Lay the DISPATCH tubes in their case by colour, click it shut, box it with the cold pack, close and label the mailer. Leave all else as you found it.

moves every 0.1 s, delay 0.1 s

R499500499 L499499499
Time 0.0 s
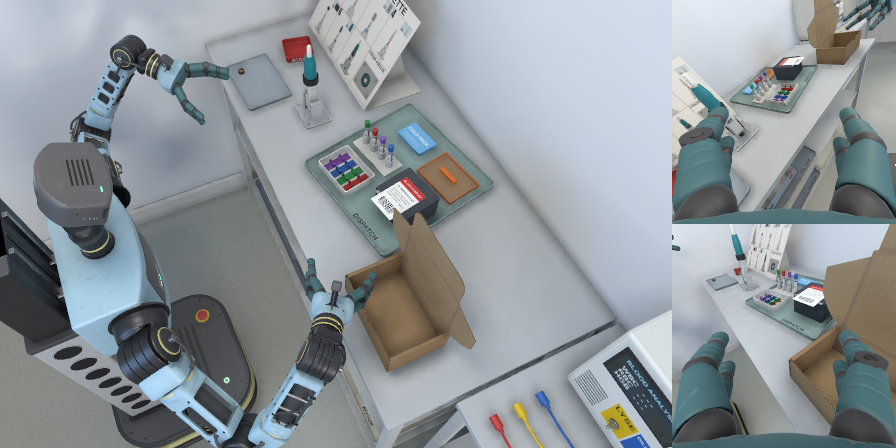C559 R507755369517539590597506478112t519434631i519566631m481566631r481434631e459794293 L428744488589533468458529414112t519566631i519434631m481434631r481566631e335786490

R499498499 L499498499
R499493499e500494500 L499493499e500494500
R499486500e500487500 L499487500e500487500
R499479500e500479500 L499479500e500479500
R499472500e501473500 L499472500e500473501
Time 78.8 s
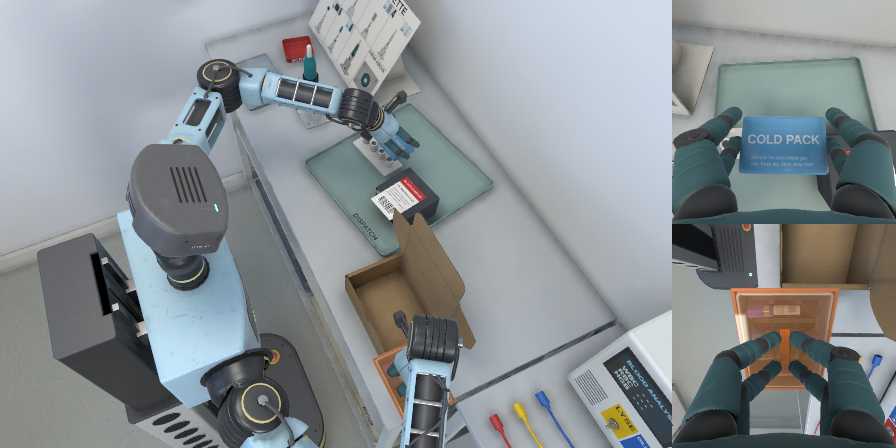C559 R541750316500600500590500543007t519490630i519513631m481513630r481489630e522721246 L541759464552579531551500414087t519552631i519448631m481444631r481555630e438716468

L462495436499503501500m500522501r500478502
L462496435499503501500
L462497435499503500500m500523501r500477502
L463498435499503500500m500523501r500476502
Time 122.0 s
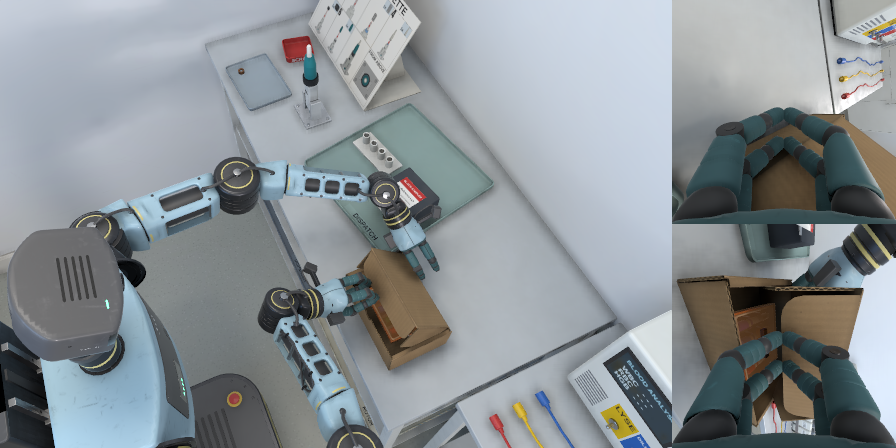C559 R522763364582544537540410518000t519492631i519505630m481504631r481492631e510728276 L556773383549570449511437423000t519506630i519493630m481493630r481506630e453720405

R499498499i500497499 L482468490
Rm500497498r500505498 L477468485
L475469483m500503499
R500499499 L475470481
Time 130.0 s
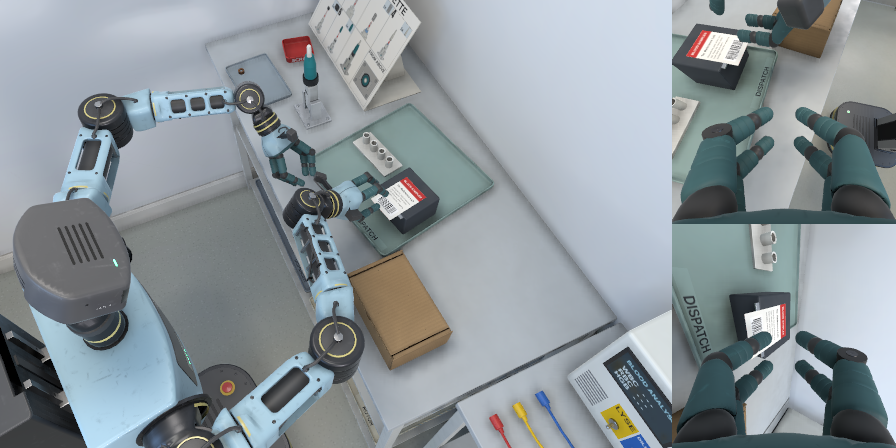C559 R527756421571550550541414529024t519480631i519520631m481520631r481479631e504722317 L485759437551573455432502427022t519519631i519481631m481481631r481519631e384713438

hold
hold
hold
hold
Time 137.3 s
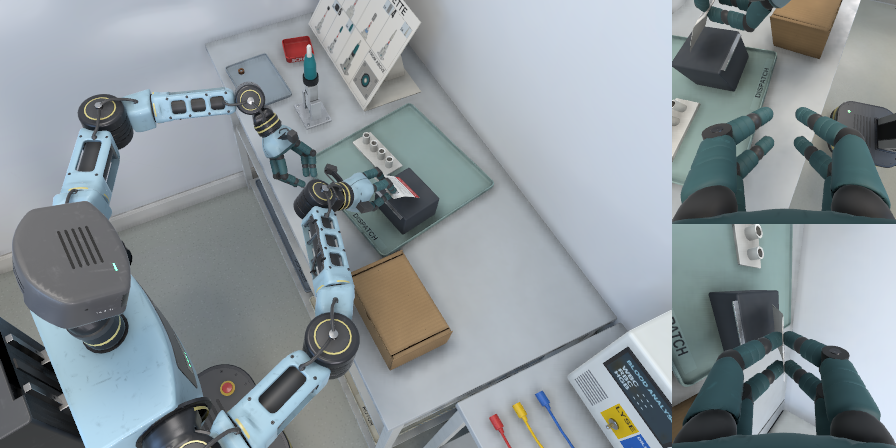C559 R533752424570550551540413530000t519493630i519506631m481506631r481494631e504721317 L485759437551574455432503427022t519519631i519481631m481481631r481519631e384713438

R508499455500475501500e546498433
R509498446500471501500e545497418
R509498442500468501500e537495414
R508498441500467500500e527492414
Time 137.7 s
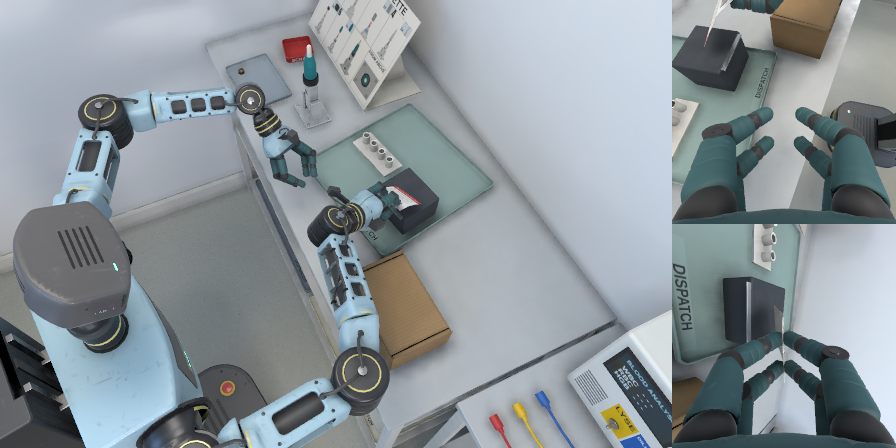C559 R535752411555550567532414539000t519493630i519506631m481506631r481494631e518720295 L485759436551574455432503427022t519519631i519481631m481481631r481519631e384713438

R508498441500466500500e518486416
R508498441500465500500
R508498441500466501500
R510496443501468501500e498480440 Le502501501
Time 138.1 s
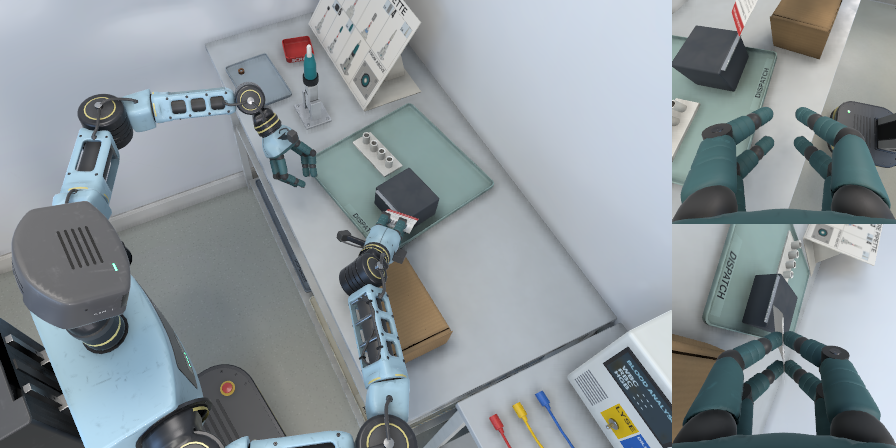C559 R536752394527551581516414549000t519493630i519506631m481506631r481494631e522715270 L485759437551574455432503427022t519519631i519481631m481481631r481519631e384713438

R512495446502470501500
R512495448502470500500
R511495447502468500500
R509495447502467500500
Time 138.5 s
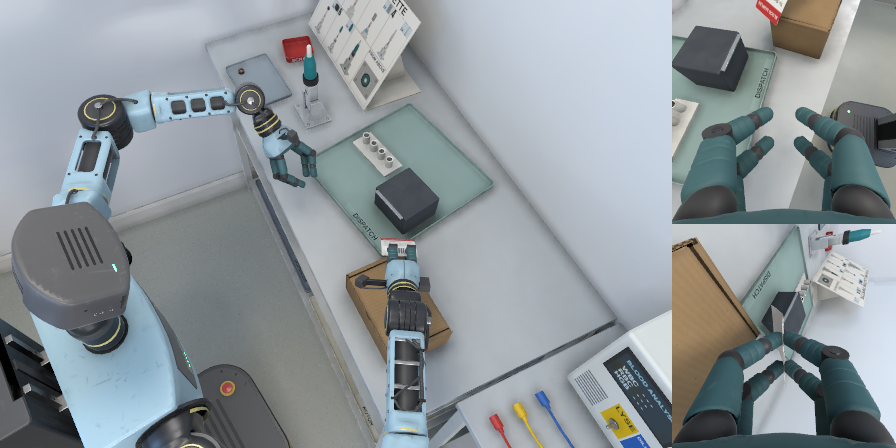C559 R539752377500552585500415552000t519493630i519506631m481506631r481494631e520716254 L485759436551574455432503427022t519519631i519481631m481481631r481519631e384714438

R508495447502466501500
R506495453503470501500
R505496462502476501500
R503497475502484500500
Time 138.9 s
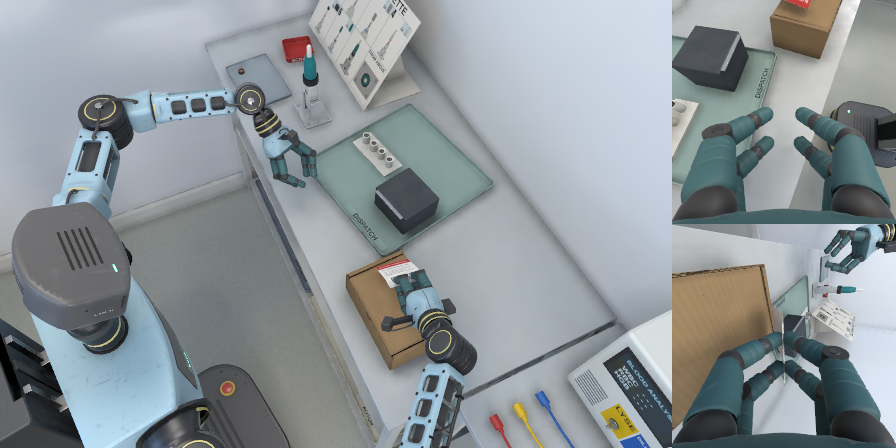C559 R541751361471551581484414548000t519493630i519506631m481506631r481494631e518722250 L485759436551574455432503427022t519519631i519481631m481481631r481519631e384713438

hold
hold
R499499498
hold
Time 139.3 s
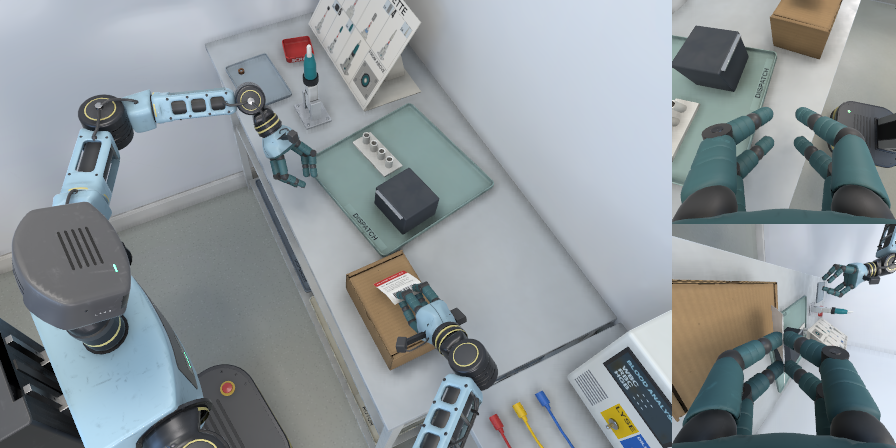C559 R542751357463550578479413545000t519493630i519506631m481506631r481494631e518722250 L485759436551574456432503427022t519519631i519481631m481481631r481519631e384713438

R499499499
hold
R499506499 L503499494
R498515500499500501500 L509499487
R498524498497499499500e501503504 L520499473
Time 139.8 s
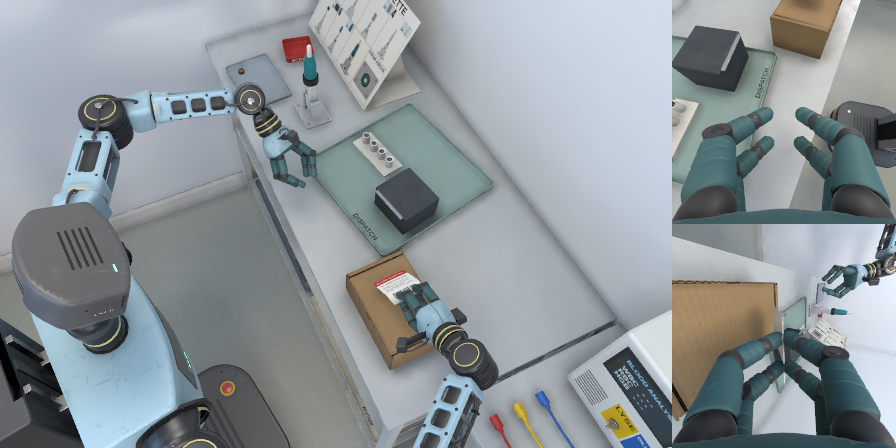C559 R542751357463550578478413545000t519493630i519506631m481506631r481494631e518723250 L486759436551574456432503427022t519519631i519481631m481481631r481519631e384713438

R500528495493499498500t500502499m500491495r500507497 L530499461
R502529492488499495500 L539500450
R503528491484500493500e502497506 L543500444e538496498
R503525492483500491500e503493508 L545499440e543494495
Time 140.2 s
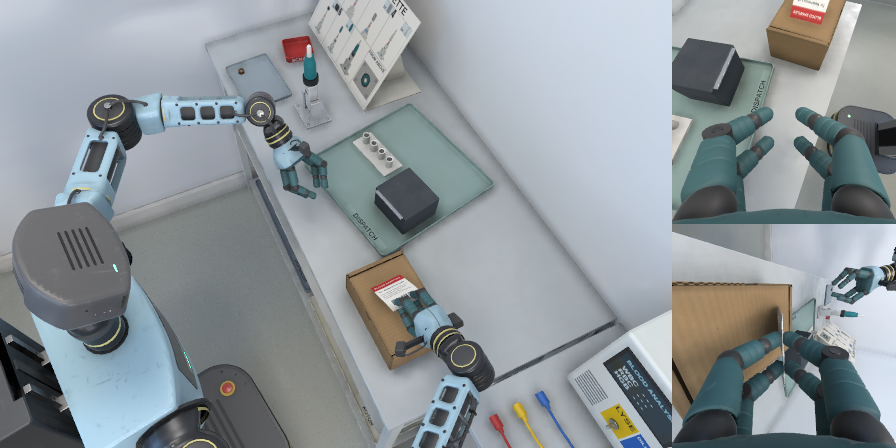C559 R542760355463557574476418551000t519492630i519505631m481506631r481494631e519723252 L495759424551574456432502427022t519519631i519481631m481481631r481519631e393713438

R502521494484500492500e504490509 L546499439e547492494
R501514496488500493500e503492508 L547499439
L547499439
L547499439
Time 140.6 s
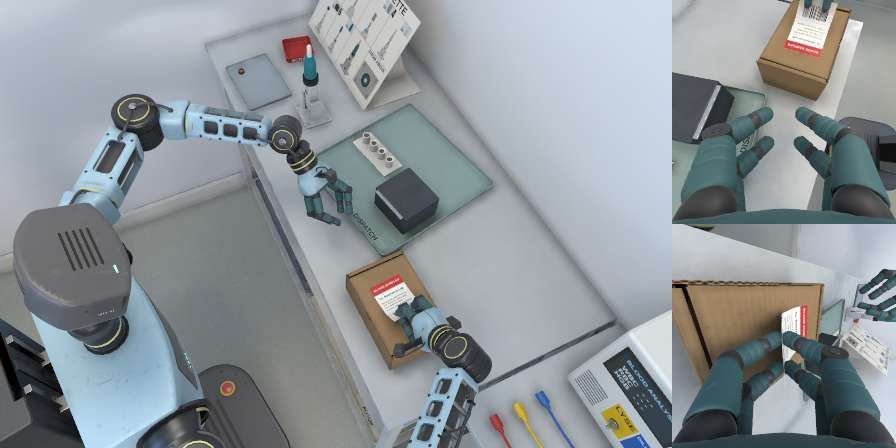C559 R543767353468570564470429564000t519492630i519505631m481506631r481494631e520720254 L510759406550574455432502427022t519519631i519481631m481481631r481519631e407711435

L547499438
L547499438
L546500439
L541505443
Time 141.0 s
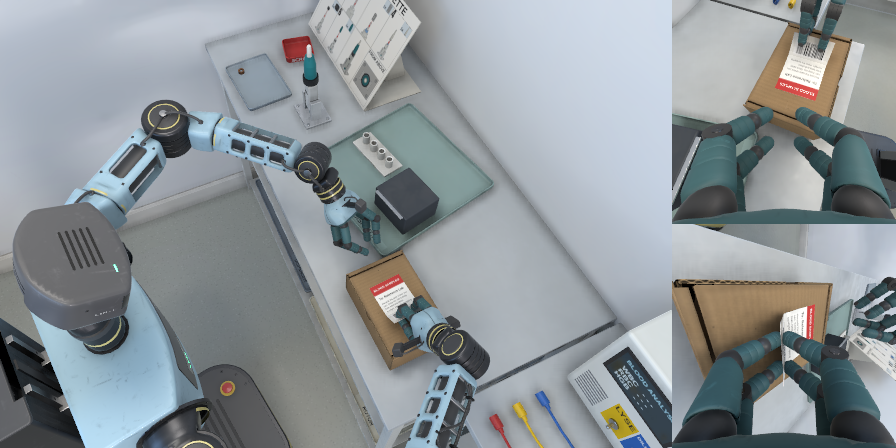C559 R543768353469572562469431565000t519492630i519505631m481506631r481494631e520720254 L524759387550574455432502427022t519519631i519481631m481481631r481519631e424710427

L534513450
R499499499 L525520461
L516523473
L508521484
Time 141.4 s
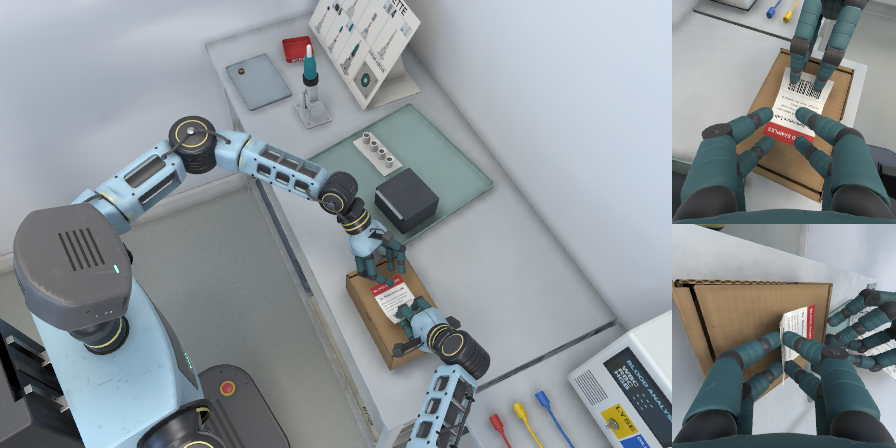C559 R543768353469572562469430565000t519492630i519505631m481506631r481494631e520720254 L535763371550574455432502427022t519519631i519481631m481481631r481519631e436712419

L503518492
L500512497
hold
hold
